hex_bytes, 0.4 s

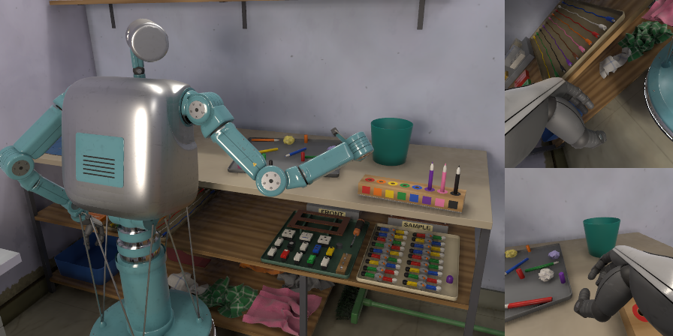R 297 603 1511, -39 70 59, 79 -7 61, 11, tips 18 28 107, 18 65 108, 6 43 74. L -676 978 1634, -10 97 -24, -39 -26 -89, 46, tips 15 -16 124, 21 -77 125, 4 -77 125. Base. Camera 1456, -1 38 93, 100 4 0

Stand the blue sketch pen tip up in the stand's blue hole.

99E7F29E2A4C6835A6E36800800800800800800800800800800800800800800800842800800800800800800800800800800800800
